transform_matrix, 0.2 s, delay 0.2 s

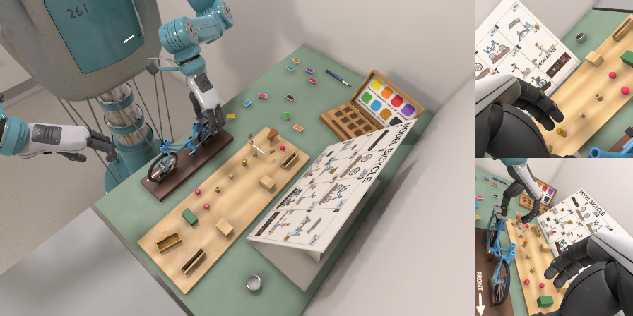R 372 -220 233, -2 23 -97, 67 73 16, 44, tips 15 17 125, 24 77 126, 7 76 125. L 423 55 156, 0 0 -100, -100 9 0, 42, tips 15 -18 124, 24 -75 125, 7 -75 126. Base. Camera 797 -277 735, -34 43 -84, 74 67 5
right matrix: -0.746 0.665 -0.021 0.372 0.645 0.730 0.227 -0.220 0.167 0.156 -0.974 0.233; gripper: 0.044; thumb: 0.015 0.017 0.125; index: 0.024 0.077 0.126; middle: 0.007 0.076 0.125
left matrix: -0.091 -0.996 0.002 0.423 -0.996 0.091 -0.002 0.055 0.002 -0.002 -1.000 0.156; gripper: 0.042; thumb: 0.015 -0.018 0.124; index: 0.024 -0.075 0.125; middle: 0.007 -0.075 0.126
base: 0.000 0.000 0.000

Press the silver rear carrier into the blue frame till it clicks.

right matrix: -0.746 0.666 -0.022 0.372 0.645 0.730 0.228 -0.220 0.167 0.156 -0.973 0.233; gripper: 0.045; thumb: 0.016 0.017 0.125; index: 0.024 0.077 0.125
left matrix: -0.082 -0.997 0.002 0.423 -0.997 0.082 -0.002 0.055 0.002 -0.002 -1.000 0.147; gripper: 0.043; middle: 0.007 -0.075 0.125
